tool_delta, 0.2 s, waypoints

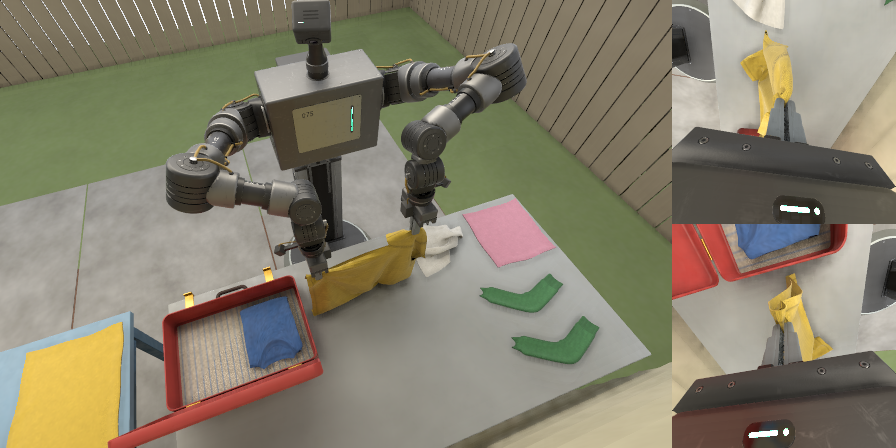R -78 870 430, 5 99 -12, -32 13 94, 3. L 200 790 528, 4 99 -12, 33 -13 -94, 3. Base. Camera 1146, -2 82 57, 100 3 0

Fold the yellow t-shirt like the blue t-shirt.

R500486519504501500497 L501514519497501500497 B500500500
